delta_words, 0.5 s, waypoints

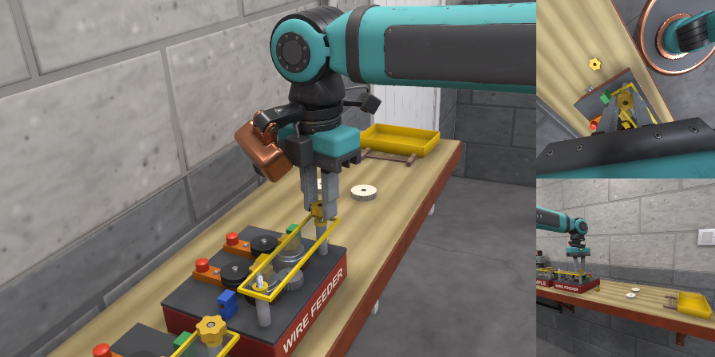R 43 339 625, -1 100 0, 65 1 -76, 26. Camera 1350, -4 42 91, 100 9 0

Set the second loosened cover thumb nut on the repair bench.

R left 2 up 22 away 8 cw 2 close 26
